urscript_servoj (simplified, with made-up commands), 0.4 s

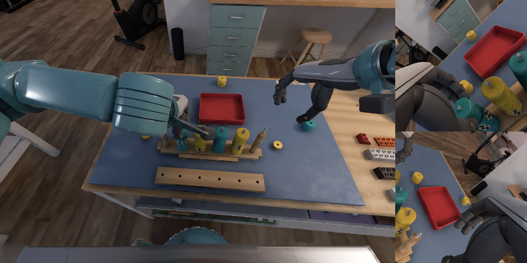R joints 69 61 -35 141 73 -92 42, 416 -210 202, 0 0 -100, 91 43 0, 46, tips 15 16 124, 24 78 125, 7 78 125. L joints 94 25 -85 134 50 -103 98, 415 45 125, -1 0 -100, -100 8 1, 29, tips 16 -25 124, 23 -69 125, 6 -69 125. Torso joints 231. Base. Head 0 56. Camera 171 0 473, 56 0 -83, 0 -100 0
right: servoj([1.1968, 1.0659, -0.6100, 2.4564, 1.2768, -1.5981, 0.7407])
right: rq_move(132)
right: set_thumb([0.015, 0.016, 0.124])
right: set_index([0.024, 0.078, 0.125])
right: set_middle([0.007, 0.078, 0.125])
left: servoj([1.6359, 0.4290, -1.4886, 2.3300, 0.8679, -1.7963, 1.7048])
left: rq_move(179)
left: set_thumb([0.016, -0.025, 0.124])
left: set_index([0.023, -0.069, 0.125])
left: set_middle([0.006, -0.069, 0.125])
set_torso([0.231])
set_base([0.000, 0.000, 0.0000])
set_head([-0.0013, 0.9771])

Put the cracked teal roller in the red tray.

right: servoj([1.3983, 0.8335, -0.7806, 2.4035, 1.1857, -1.7731, 0.9638])
right: rq_move(130)
right: set_thumb([0.015, 0.015, 0.124])
right: set_index([0.024, 0.077, 0.125])
left: servoj([1.8939, 0.4774, -1.4783, 2.3356, 1.1231, -1.7093, 1.7074])
left: rq_move(219)
left: set_thumb([0.016, -0.038, 0.121])
left: set_index([0.023, -0.062, 0.123])
left: set_middle([0.006, -0.062, 0.123])
set_head([-0.0026, 0.9774])
